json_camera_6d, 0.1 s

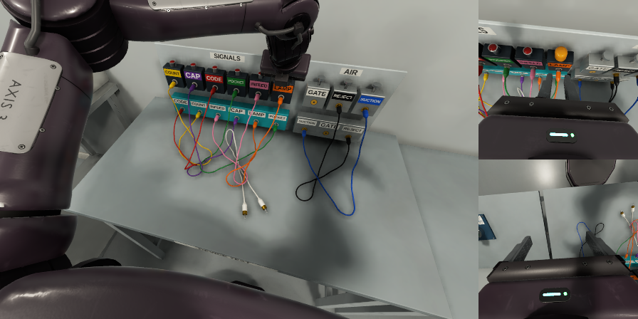R 440 34 227, 0 62 79, -97 -19 15, 110. L 126 -230 576, 17 -2 99, 97 20 -16, 23. Base. Head 14 52. Camera 582, -1 -61 -79
{"right": {"position": [0.440, 0.034, 0.227], "rotation": [-0.242, 0.764, -0.598, -0.970, -0.190, 0.149], "gripper": 0.110}, "left": {"position": [0.126, -0.230, 0.576], "rotation": [0.193, -0.980, -0.049, 0.967, 0.198, -0.163], "gripper": 0.023}, "base": [0.000, 0.000, 0.000], "head": [0.244, 0.906]}

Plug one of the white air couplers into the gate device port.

{"right": {"position": [0.438, 0.034, 0.226], "rotation": [-0.242, 0.765, -0.597, -0.970, -0.189, 0.151], "gripper": 0.110}, "left": {"position": [0.125, -0.230, 0.576], "rotation": [0.192, -0.980, -0.050, 0.966, 0.198, -0.164], "gripper": 0.023}, "base": [0.003, -0.022, 0.000], "head": [0.243, 0.906]}
